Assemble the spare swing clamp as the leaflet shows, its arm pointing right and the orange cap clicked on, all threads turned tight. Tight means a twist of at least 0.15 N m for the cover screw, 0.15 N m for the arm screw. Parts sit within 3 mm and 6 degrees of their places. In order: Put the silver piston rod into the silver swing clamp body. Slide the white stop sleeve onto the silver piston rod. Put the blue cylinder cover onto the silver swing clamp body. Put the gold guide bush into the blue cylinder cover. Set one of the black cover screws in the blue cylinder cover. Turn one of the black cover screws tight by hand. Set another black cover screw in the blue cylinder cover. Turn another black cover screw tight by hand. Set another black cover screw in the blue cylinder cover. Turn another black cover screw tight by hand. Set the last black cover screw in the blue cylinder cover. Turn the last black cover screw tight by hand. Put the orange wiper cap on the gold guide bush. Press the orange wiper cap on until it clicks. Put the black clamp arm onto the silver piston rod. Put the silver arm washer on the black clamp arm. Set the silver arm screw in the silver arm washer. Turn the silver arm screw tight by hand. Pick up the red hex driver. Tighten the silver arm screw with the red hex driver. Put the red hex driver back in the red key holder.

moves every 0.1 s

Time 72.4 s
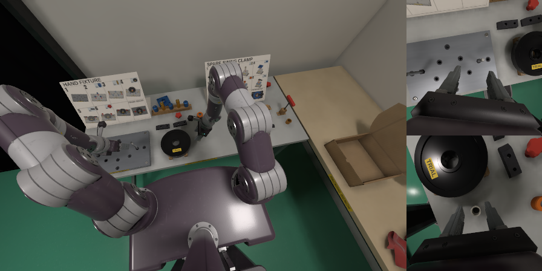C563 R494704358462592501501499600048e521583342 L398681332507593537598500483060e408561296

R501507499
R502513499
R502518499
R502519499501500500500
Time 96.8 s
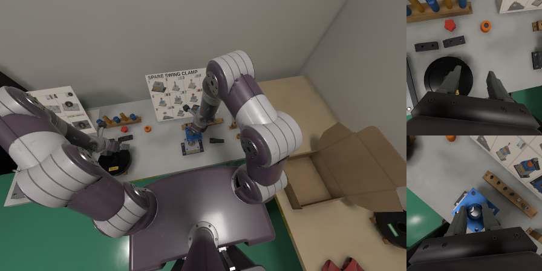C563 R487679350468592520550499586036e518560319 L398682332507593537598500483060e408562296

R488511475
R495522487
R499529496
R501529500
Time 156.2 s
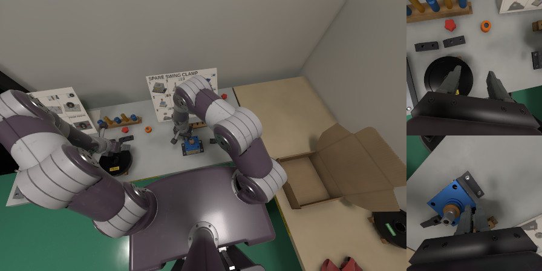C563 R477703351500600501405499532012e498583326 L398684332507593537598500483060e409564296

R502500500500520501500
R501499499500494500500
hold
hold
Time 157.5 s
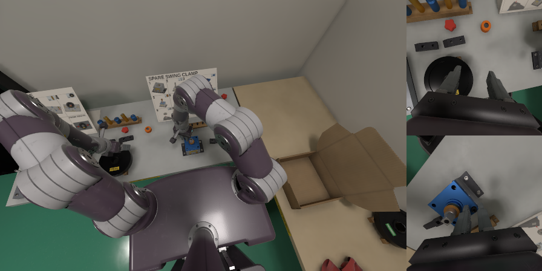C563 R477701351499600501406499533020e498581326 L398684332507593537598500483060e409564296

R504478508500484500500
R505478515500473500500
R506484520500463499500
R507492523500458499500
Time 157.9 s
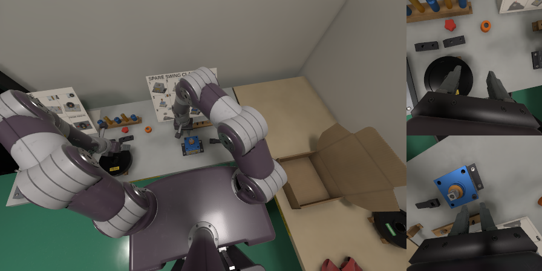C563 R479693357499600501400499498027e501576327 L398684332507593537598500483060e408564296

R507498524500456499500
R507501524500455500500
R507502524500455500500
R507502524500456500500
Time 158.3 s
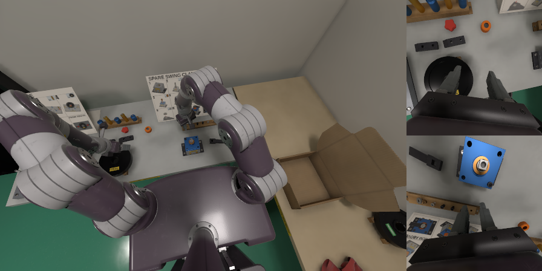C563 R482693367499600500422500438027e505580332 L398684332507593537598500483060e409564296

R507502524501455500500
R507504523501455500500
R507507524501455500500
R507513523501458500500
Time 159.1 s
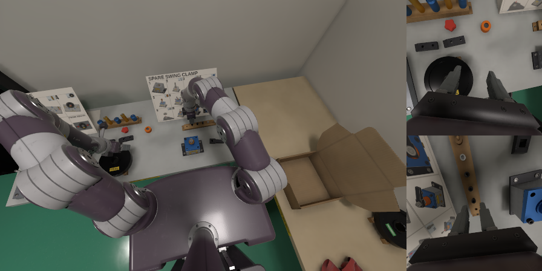C563 R486704384500600500515500401027e508596340 L398684332507593537598500483060e408564295

R501507499
hold
hold
hold
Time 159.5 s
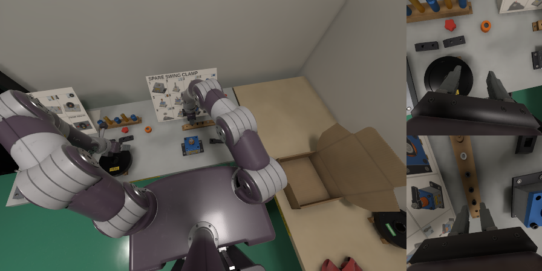C563 R486706384500600500515500401027e508598341 L398684332507593537598500483060e408564296

R501506499
R501513500
R502519499
R502519499
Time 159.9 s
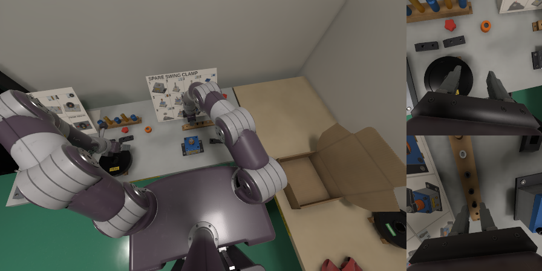C563 R486711384500600500515500401027e508603341 L398684332507593537598500483060e408564296

R501514499
R501507500
R501503499
hold
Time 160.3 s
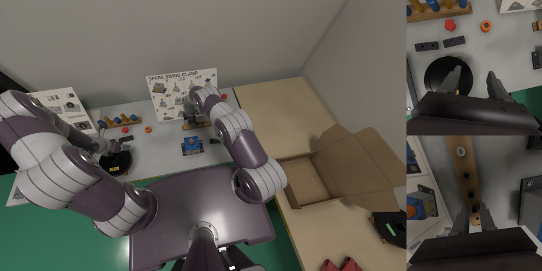C563 R486716384500600500515500401027e508607341 L398684332507593537598500483060e408564295

hold
R501499499501499500473
hold
hold
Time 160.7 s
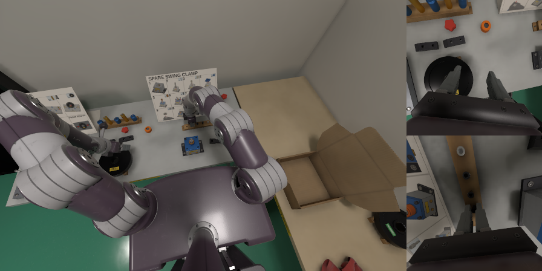C563 R486716384500600501516501401012e507607341 L398684332507593537598500483060e408564296

hold
R502498499
R502492499
R501486499
R501484500
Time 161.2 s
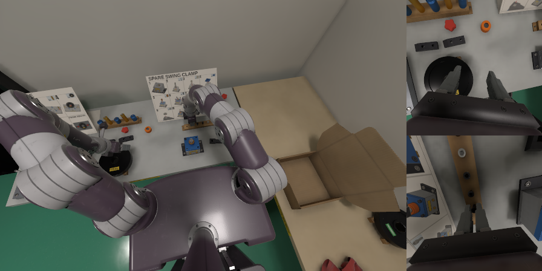C563 R486713384500600501516501401012e508604341 L398684332507593537598500483060e408564295

R501485500
R501490499
hold
hold
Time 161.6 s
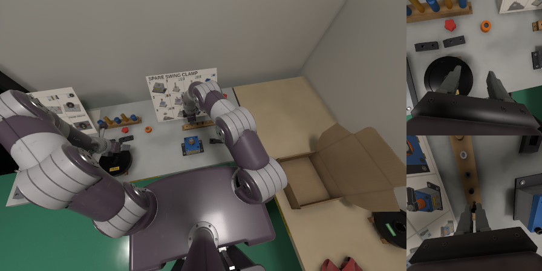C563 R486709384500600501516501401012e508601341 L398684332507593537598500483060e408564296

hold
R502493498500499501500
R502487495500496501500
R504480487500488500500
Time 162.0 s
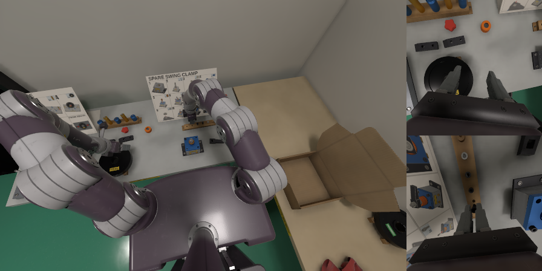C563 R486706383499600501521502402012e508598340 L398684332507593537598500483060e408564295

R506476477499479499500
R508472468500470500500
R510471461500462500500
R511471457499458499500
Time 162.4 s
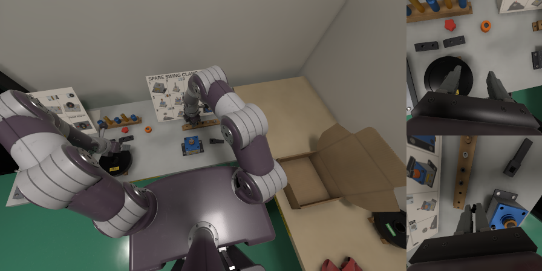C563 R489695369499600502562502422012e509582335 L398684332507593537598500483060e408564296

R511473455499456498500
R512476455499456499500
R512479455499455499500
R512485455499456499500
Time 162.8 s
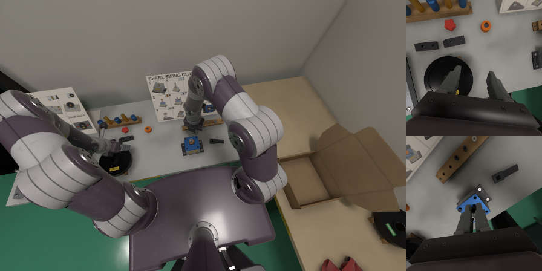C563 R493686353499600502594501466012e510567325 L398684332507593537598500483060e408564296

R511494457499458500500
R509509465499466500500
R507522476499477500500
R504524487499488500500
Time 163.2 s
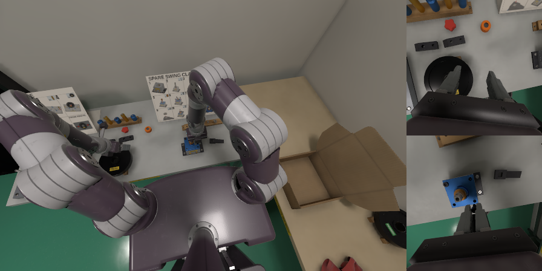C563 R496691339500600501599500517012e509566321 L398684332507593537598500483060e408564296

R502518495500495500500
R501509499
hold
hold
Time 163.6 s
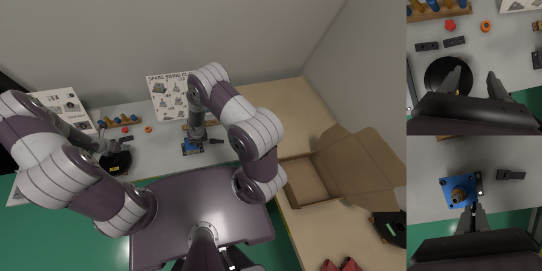C563 R496694338499600501598500519012e507570322 L398684332507593537598500483060e408564296

hold
hold
R501501500
R501504500500500501500
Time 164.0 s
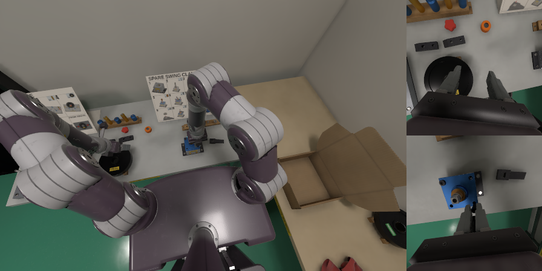C563 R496695338499600501598500519012e507570322 L398684332507593537598500483060e408564296

R501505499
R501505499
R501504499
R501504500
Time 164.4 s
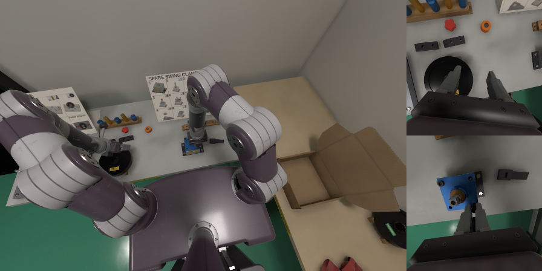C563 R496697338499600501598501519012e507572323 L398684332507593537598500483060e408564296

R501505500
R501505499
R502505499501500501500
R501504499
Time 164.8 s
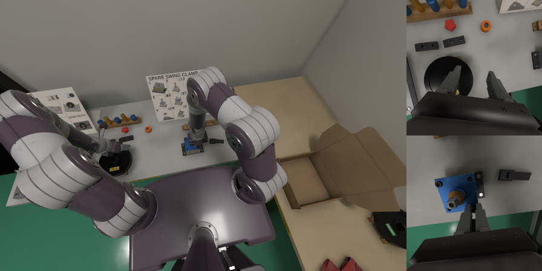C563 R496700338498600502598501519012e506574324 L398684332507593537598500483060e408564296

R501504499
R501505500
R501505500
R501504499e502506498 Le499500500
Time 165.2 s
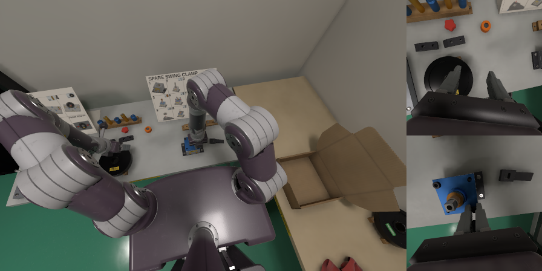C563 R496701339498600502598502519012e506576325 L398684332507593537598500483060e408564296

R501499499e501500499
Re500500501
hold
hold
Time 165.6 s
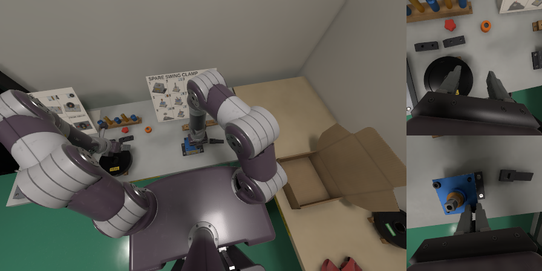C563 R496701338498600502598502519012e506576324 L398685332507593537598500483060e408564296

hold
hold
R501500499499518500500
R501500499499537500500e499501501
R501500499499551501500
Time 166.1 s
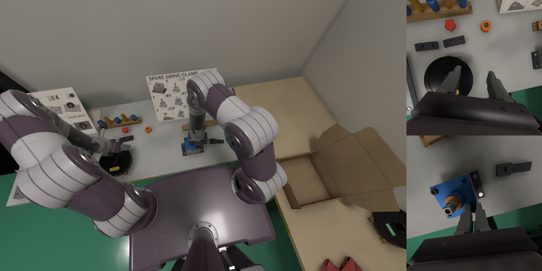C563 R496701338498600501600502494012e506576325 L398685332507593537598500483060e408564296

R501500499499557501500
R501500499499561501500
R501500499499561500500
R501500499499561500500
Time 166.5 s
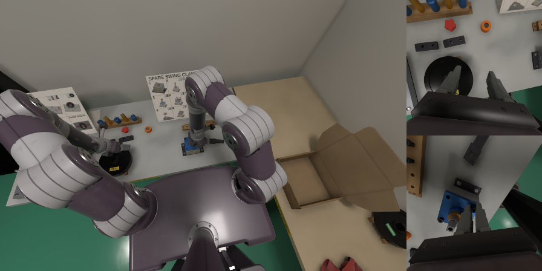C563 R496701338498600502560503420012e504575327 L398684332507593537598500483060e408564296

R501500499498561501500
R501500499499560501500
R501500499499558501500
R501500499499544500500
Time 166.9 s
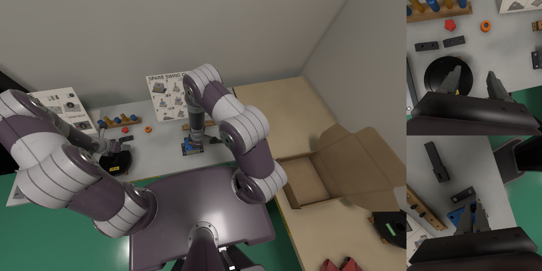C563 R496701339498600502488502401012e503575328 L398684332506593537598500483060e408564296

R501500499499529500500
R501500499499521501500
R501500499499520501500
R501500499500520501500
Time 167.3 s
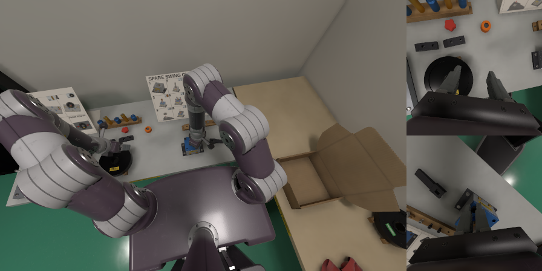C563 R496701339498600501443500418012e503575328 L398684332507593537598500483060e408564296

R501499499500493500500
hold
hold
hold
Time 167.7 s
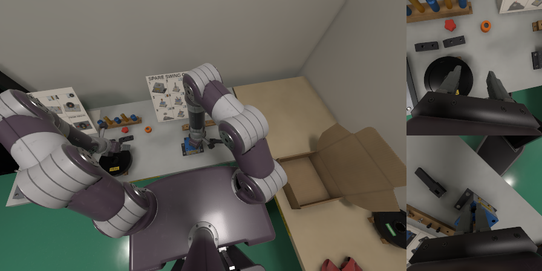C563 R496701338498600501448500415012e503575328 L398684332507593537598500483060e408564296

hold
R501499499500517500500
R501499499500536500500
R501499499500550501500
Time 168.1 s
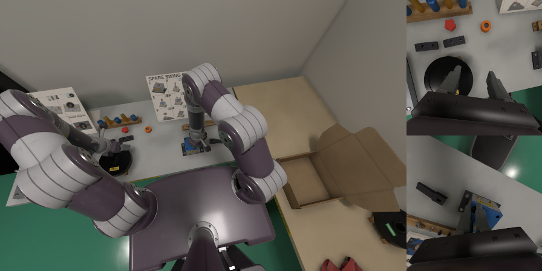C563 R496701338499600501422500437012e503575328 L398684332507593537598500483060e408564296

R501499499499556501500
R501499499499559501500
R501499499499560501500
R501499499499560501500
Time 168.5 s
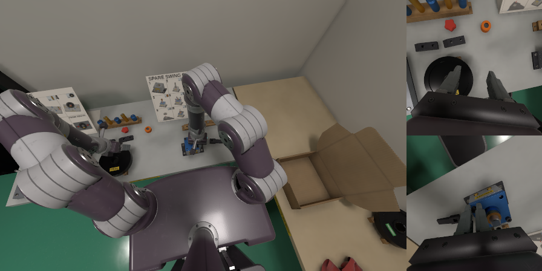C563 R496701338499600502402499519012e503575328 L398684332507593537598500483060e408564296

R501499499499559501500
R501499499499559501500
R501500499500560501500
R501500499500560501500
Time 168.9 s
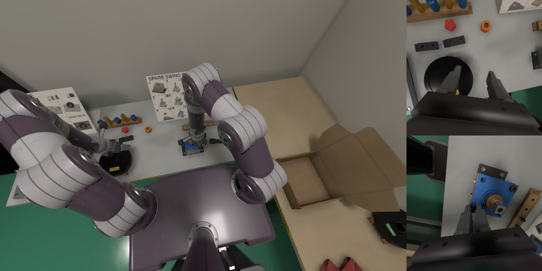C563 R496702338499600502451498587012e503575329 L398684332507593537598500483060e408564296

R501500499499560501500
R501500499499560501500
R501499499499558501500
R501500499500553501500
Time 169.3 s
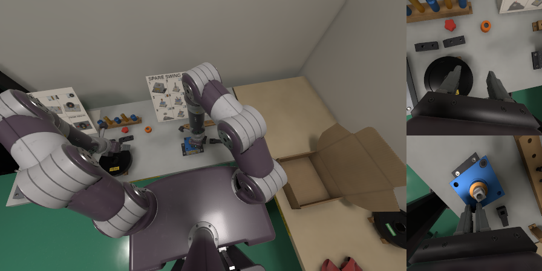C563 R496702338498600501535500594012e503575329 L398684332507593537598500483060e408564296

R501500499500541501510
R501500499500508500507
R501499499500474500500
R501499499501452500500
